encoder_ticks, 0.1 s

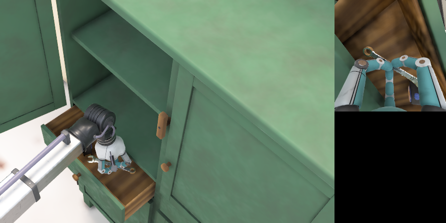R joints 76 151 151 -12 -87 -112, 181 -745 806, -20 -10 -98, 79 58 -22, 3, tips 0 -3 129, 11 5 132, -12 5 132. Torso joints 566. Camera -446 -317 2176, 42 -41 -81, -62 -78 8
2913,151,151,1907,1055,775,3,0,-3,129,11,5,132,-12,5,132,566

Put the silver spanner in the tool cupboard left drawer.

2913,151,151,1908,1055,775,0,0,-4,130,6,3,130,-8,4,129,538
